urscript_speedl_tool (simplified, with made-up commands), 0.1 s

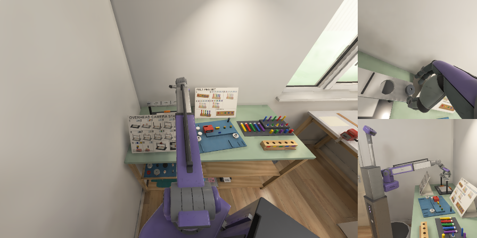R 33 594 895, 0 100 0, 28 0 96, 46, tips 15 15 123, 23 81 123, 6 70 121, -8 32 78, -18 32 70. Base. Head -49 44. Camera 1667, 0 69 72, 100 0 0

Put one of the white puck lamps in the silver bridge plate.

speedl(in_tool([0.000, 0.000, 0.000, 0.00, 0.00, 0.00]), a=5)
rq_move(85)
set_thumb([-0.001, -0.057, -0.009])
set_index([-0.012, 0.047, -0.015])
set_middle([0.001, -0.074, -0.105])
set_ring([0.000, 0.000, 0.000])
set_little([0.000, 0.000, 0.000])
set_base([0.000, 0.000, 0.00])
set_head([0.00, 0.00])
